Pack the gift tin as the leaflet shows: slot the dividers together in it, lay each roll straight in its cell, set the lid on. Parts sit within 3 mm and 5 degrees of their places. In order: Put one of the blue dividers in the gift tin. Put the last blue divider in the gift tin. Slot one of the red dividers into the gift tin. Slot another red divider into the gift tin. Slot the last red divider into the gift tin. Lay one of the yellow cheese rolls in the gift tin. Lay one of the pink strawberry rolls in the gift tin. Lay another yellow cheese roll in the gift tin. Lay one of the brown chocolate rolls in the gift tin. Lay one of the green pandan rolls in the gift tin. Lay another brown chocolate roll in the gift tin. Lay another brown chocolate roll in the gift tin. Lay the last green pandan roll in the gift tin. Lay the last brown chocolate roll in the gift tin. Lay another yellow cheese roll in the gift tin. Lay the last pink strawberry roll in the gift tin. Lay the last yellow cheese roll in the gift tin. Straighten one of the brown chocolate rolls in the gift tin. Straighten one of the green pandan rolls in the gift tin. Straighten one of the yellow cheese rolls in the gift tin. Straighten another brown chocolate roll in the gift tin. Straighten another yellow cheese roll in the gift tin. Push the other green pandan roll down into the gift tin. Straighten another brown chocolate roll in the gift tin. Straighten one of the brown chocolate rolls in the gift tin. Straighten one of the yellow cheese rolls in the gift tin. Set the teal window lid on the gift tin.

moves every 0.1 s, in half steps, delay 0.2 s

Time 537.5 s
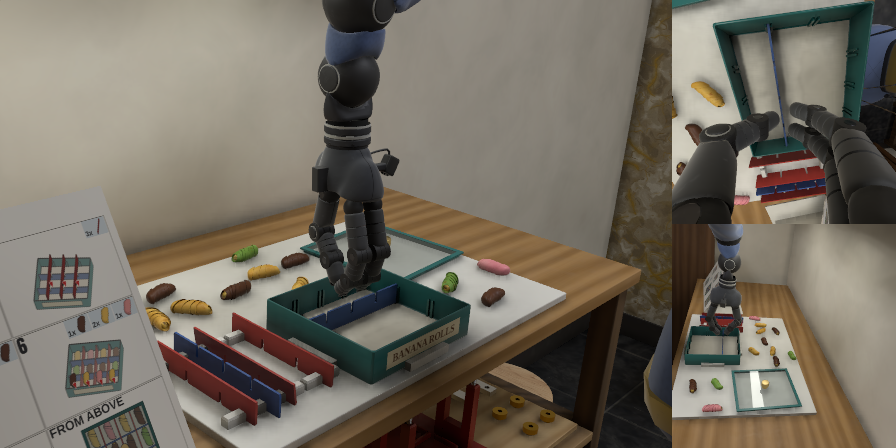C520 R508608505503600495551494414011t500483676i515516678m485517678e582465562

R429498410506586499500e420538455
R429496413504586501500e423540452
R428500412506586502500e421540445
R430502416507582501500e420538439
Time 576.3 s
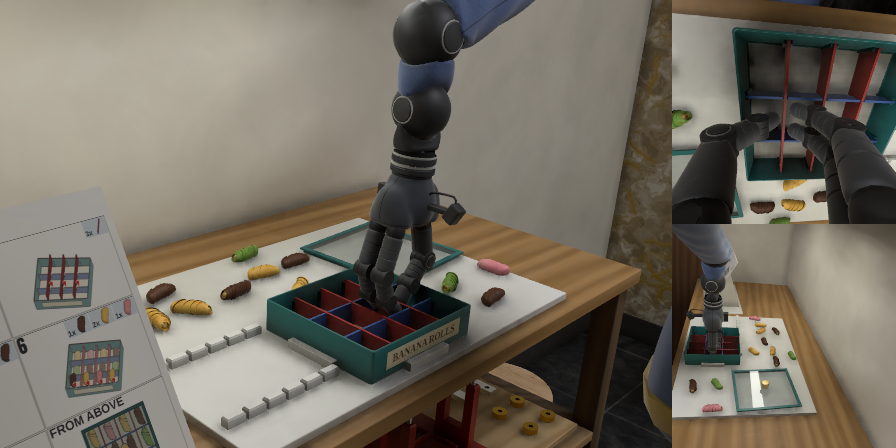C520 R528618515494600495430492429011t500483676i515516678m485516678e609480576

R475458495500474500500e488468490
R455470491501450498500e458468481
R432480491503428497500e432472472
R422488487503416497500e419480466
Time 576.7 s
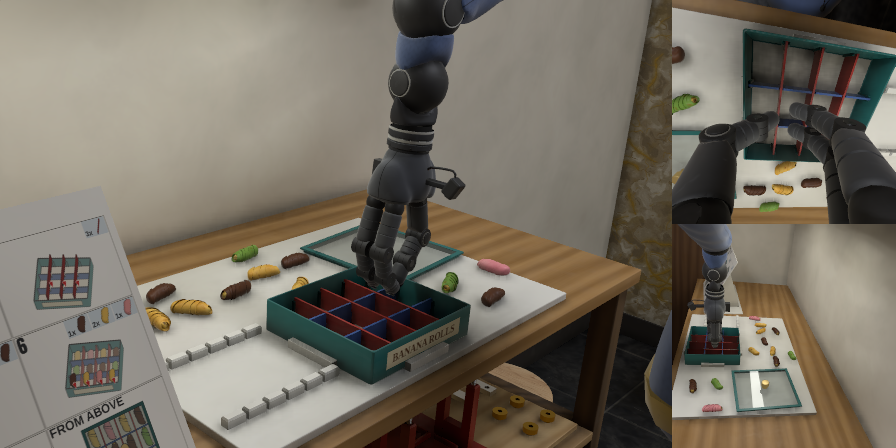C520 R525609514494600494440492420011t500482676i515516678m485516678e609474575

R416494488500410497500e415478461
R419496488500410497500e412478456
R419496488501410498500e411478450
R419496488501410498500e409476443
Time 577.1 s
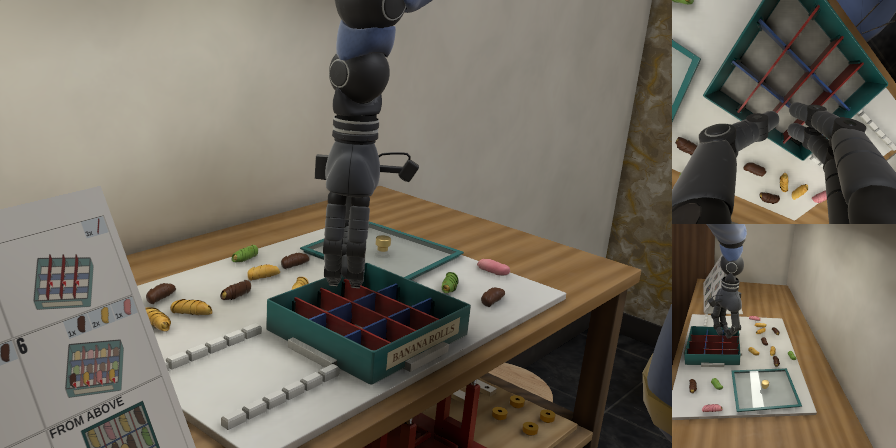C520 R509608512500600493496493400012t500482676i515516678m485516678e593468568

R421498486501410498500e409478438
R418496486501410498500e408480432
R418496486500408497500e409478425
R419496485500410497500e413478420
